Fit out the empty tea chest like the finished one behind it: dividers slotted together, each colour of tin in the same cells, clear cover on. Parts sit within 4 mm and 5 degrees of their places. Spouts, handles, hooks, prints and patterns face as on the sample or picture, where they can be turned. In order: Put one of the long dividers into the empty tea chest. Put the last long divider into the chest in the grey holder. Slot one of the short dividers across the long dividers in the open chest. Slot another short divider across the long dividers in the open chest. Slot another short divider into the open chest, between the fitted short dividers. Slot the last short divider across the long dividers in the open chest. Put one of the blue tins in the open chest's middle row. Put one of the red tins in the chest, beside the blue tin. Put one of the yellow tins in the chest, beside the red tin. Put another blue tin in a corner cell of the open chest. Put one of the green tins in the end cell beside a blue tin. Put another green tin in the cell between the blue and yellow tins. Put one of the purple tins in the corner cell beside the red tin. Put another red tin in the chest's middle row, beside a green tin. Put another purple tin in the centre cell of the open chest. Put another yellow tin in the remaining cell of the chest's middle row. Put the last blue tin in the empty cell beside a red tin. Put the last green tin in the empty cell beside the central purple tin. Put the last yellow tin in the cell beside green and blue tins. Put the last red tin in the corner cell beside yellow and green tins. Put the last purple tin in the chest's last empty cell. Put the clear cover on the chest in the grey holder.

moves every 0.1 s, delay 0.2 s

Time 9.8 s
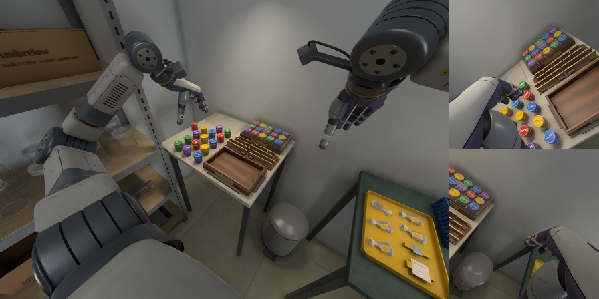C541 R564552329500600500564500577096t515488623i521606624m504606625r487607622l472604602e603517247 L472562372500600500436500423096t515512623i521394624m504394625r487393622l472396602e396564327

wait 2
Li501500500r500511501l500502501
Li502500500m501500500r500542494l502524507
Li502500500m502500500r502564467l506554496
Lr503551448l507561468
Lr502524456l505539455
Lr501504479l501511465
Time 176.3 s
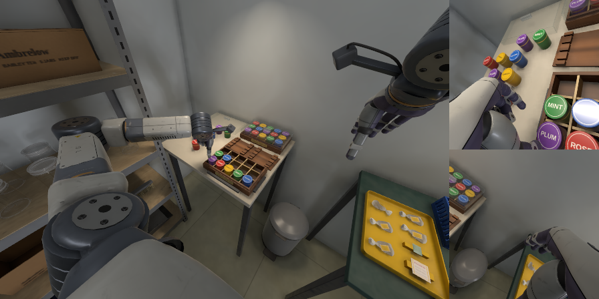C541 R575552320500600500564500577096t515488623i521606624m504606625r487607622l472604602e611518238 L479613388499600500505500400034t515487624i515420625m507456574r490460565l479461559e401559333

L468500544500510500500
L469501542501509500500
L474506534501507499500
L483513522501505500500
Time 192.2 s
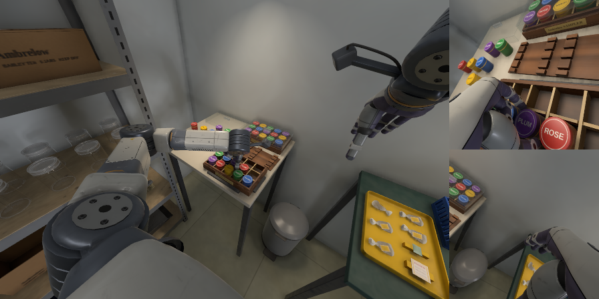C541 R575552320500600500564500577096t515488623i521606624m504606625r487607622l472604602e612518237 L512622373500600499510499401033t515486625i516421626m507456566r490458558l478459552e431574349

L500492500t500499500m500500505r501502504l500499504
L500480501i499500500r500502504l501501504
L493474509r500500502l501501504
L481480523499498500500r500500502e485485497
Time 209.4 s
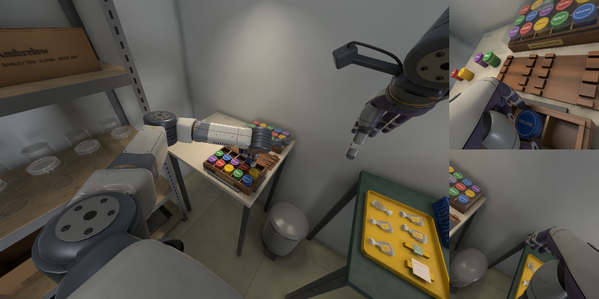C541 R575552320500600500564500577096t515488623i521606624m504606625r487607622l472604602e611518237 L529622375499600500512500401034t515487624i515419626m506457571r490459562l479461556e449566354

L486484538500501500500r500500502
L481493551500502500500l500500502e480493497
L479498555500503500500r500501501e482493497
L479500556500503500500l501500501e488494498
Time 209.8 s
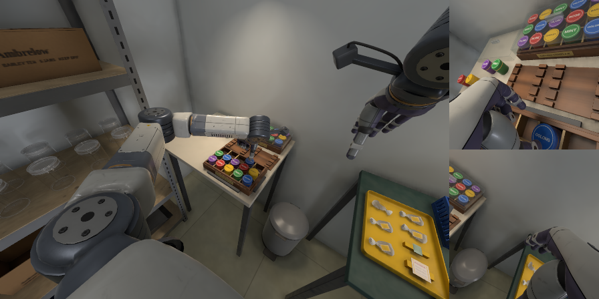C541 R575552320500600500564500577096t515488623i521606624m504606625r487607622l472604602e611518238 L525613385499600500511500401033t515486625i515420626m506457574r490459565l478461558e444562354

L480501555500503499500
L480500556500502499500
L480500555500502499500
L480500555501503500500
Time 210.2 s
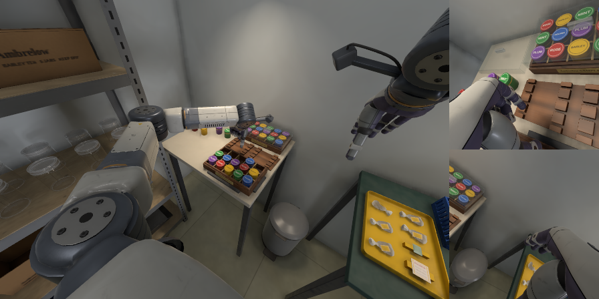C541 R575552320500600500564500577096t515488623i521606624m504606625r487607622l472604602e611518237 L517613407500600500507500400033t515486625i515420626m506457574r490460566l479461559e440561353

L480501555501503500500
L481501554501502500500
L482502551500502500500e519499502
L487509537
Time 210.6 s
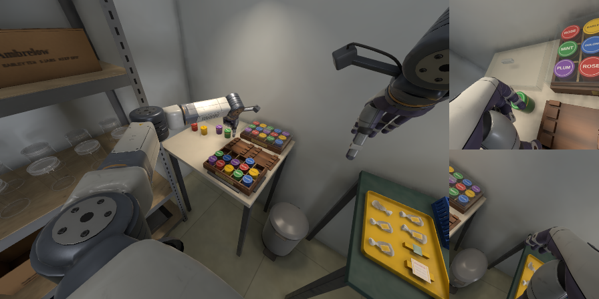C541 R575552320500600500564500577096t515488623i521606624m504606625r487607622l472604602e612518237 L509613428500600499504499400033t515486625i515420626m506457574r490460566l479461559e444562354

L492515523501501500500
L498514509
L500507503
hold
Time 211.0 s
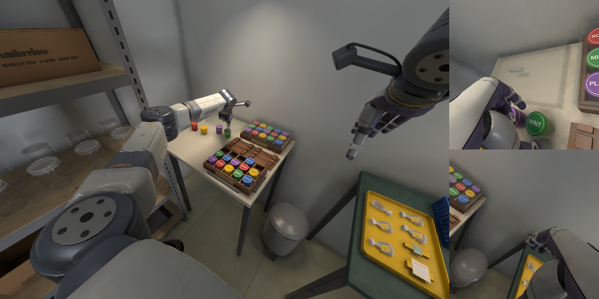C541 R575552320500600500564500577096t515488623i521606624m504606625r487607622l472604602e611518237 L505617441500600499502499400033t515486625i515420626m506457574r490460566l479461559e450563355

hold
hold
hold
L500507500
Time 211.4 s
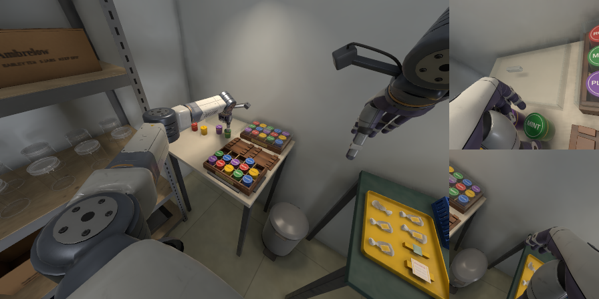C541 R575552320500600500564500577096t515488623i521606624m504606625r487607622l472604602e611518237 L505618442500600500502500400033t515486625i515420626m506457574r490460566l479461559e450563355

L500513500
L500516500
L500515499
L500509499
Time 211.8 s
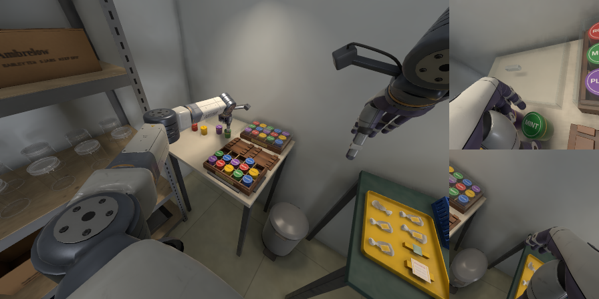C541 R575552320500600500564500577096t515488623i521606624m504606625r487607622l472604602e611518237 L505621442500600500502500400033t515486625i515420626m506457574r490460566l479461559e450565355

hold
L500500500
hold
hold
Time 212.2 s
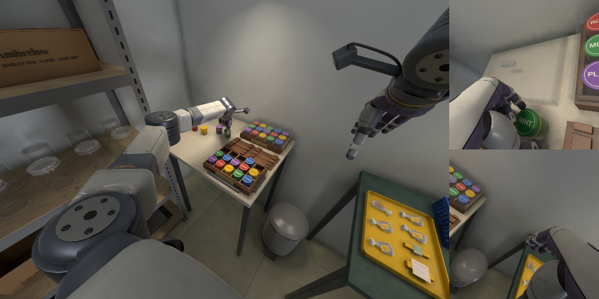C541 R575552320500600500564500577096t515488623i521606624m504606625r487607622l472604602e611518237 L505624442500600500502500400033t515486625i515420626m506457574r490460566l479461559e450566354

Lt500495500i500506500
hold
Lt500495500i500507500
Lt500496500i500507500
Lt500496500i500508500
Lt500499500i500504499
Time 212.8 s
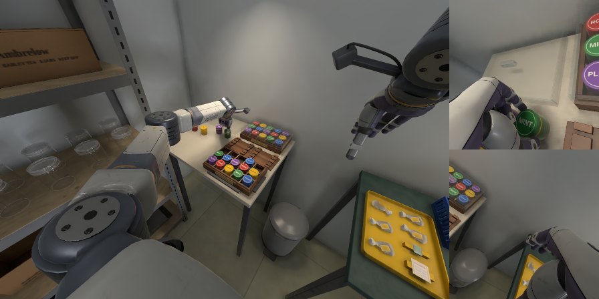C541 R575552320500600500564500577096t515488623i521606624m504606625r487607622l472604602e611518237 L505624442500600500502500400025t515482625i515426626m506457574r490460566l479461559e451566354

Lt500494499i501507498m500500499r500500499
Lt501489498i502510497m500500497r500500497l500500497
Lt501486497i502512497
Lt501487498m500500497r500500497
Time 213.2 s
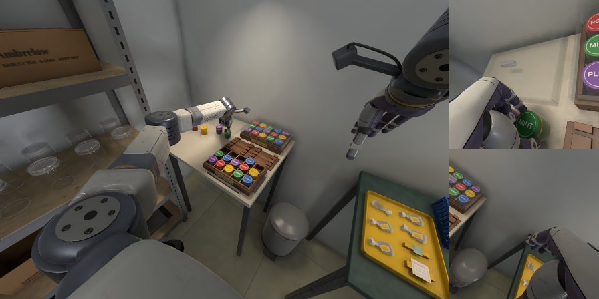C541 R575552320500600500564500577096t515488623i521606624m504606625r487607622l472604602e611518237 L505624442500600500502500400024t515482625i515430625m507457574r490460565l479461559e451566354

L500493500m500500497r500500497l501499498
L500479500m500500497r500500497l501499498
L501464498m500500497r500500497l500499498
L502453494
